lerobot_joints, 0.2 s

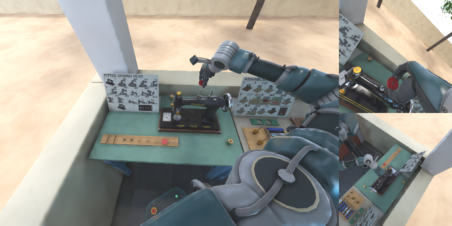R joints 75 89 -74 114 59 -70 59, 488 -429 386, 0 0 -100, 88 -47 0, 33, tips 15 22 124, 24 70 125, 6 69 125, -10 41 60, -22 40 55. Torso joints 840. Base. Head -27 53. Camera 118 -40 793, 53 -27 -80, -46 -89 0
{"j1.pos": 74.7, "j2.pos": 88.6, "j3.pos": -73.9, "j4.pos": 113.6, "j5.pos": 59.0, "j6.pos": -69.6, "j7.pos": 58.8, "grip.pos": 34, "thumb_x.pos": 15.4, "thumb_y.pos": 22.3, "thumb_z.pos": 124.1, "index_x.pos": 23.7, "index_y.pos": 70.5, "index_z.pos": 125.2, "middle_x.pos": 6.1, "middle_y.pos": 69.3, "middle_z.pos": 125.1, "ring_x.pos": -9.9, "ring_y.pos": 41.3, "ring_z.pos": 60.5, "little_x.pos": -21.6, "little_y.pos": 40.4, "little_z.pos": 54.7, "t1.pos": 839.8, "forward.pos": 0.0, "left.pos": 0.0, "turn_left.pos": 0.0, "pan.pos": -27.2, "tilt.pos": 53.1}

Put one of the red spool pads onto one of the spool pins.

{"j1.pos": 74.1, "j2.pos": 88.2, "j3.pos": -74.3, "j4.pos": 113.1, "j5.pos": 57.7, "j6.pos": -69.8, "j7.pos": 59.9, "grip.pos": 18, "thumb_x.pos": 15.6, "thumb_y.pos": 31.2, "thumb_z.pos": 123.1, "index_x.pos": 23.3, "index_y.pos": 65.9, "index_z.pos": 124.3, "middle_x.pos": 6.1, "middle_y.pos": 65.4, "middle_z.pos": 124.2, "ring_x.pos": -9.9, "ring_y.pos": 42.3, "ring_z.pos": 57.5, "little_x.pos": -21.5, "little_y.pos": 41.4, "little_z.pos": 52.7, "t1.pos": 839.9, "forward.pos": 0.0, "left.pos": -0.1, "turn_left.pos": 0.0, "pan.pos": -27.1, "tilt.pos": 53.1}
